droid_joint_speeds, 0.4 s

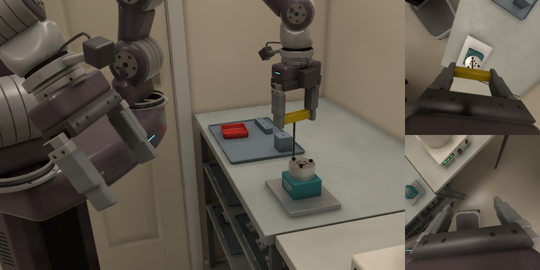R joints 27 -19 7 144 38 30 119, 322 -245 280, 47 11 -87, 8 -99 -8, 94. L joints 7 11 26 98 0 46 -45, 426 231 191, -1 0 -100, 63 78 -1, 75. Torso joints 696. Base. Camera 601 -594 503, -41 83 -38, 91 41 -7

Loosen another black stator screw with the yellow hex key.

[0.00, 0.00, 0.00, 0.00, 0.00, 0.00, 0.00, 0.00, 0.01, 0.00, 0.00, 0.00, 0.00, 0.00, -2.24, 0.31, 0.000, 0.000, 0.000, 0.000]
